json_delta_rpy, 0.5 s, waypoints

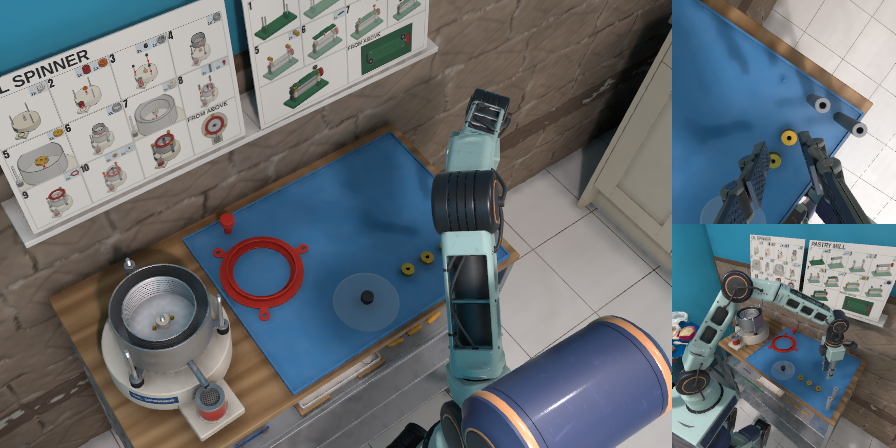R 345 -448 159, 2 -2 -100, -84 -55 0, 37. Base. Camera -3 526 1445, 32 -48 -82, -78 -62 6

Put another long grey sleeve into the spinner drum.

{"arm": {"position": {"x": -35.1, "y": -55.8, "z": -9.9}, "rotation": {"roll": 1.3, "pitch": 0.9, "yaw": -3.8}}}
